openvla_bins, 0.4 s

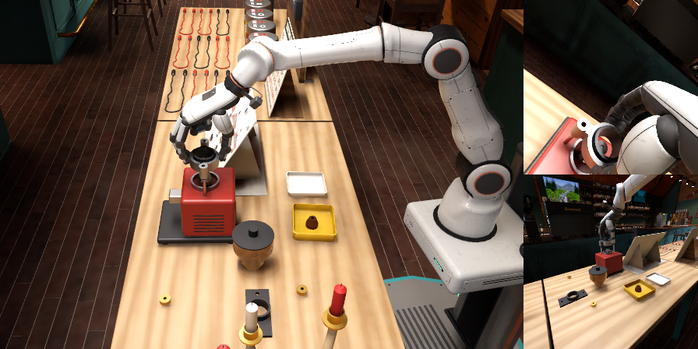R -147 -51 1330, -5 80 60, -100 1 -9, 67, tips 22 22 176, 33 111 178, 8 110 178, -15 61 80, -31 59 73. Base. Camera 1780, 4 -80 -60

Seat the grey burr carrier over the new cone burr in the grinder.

127 134 133 128 128 128 98 128 128 128 128 128 128 128 128 128 128 128 128 128 128 128 128 128 128
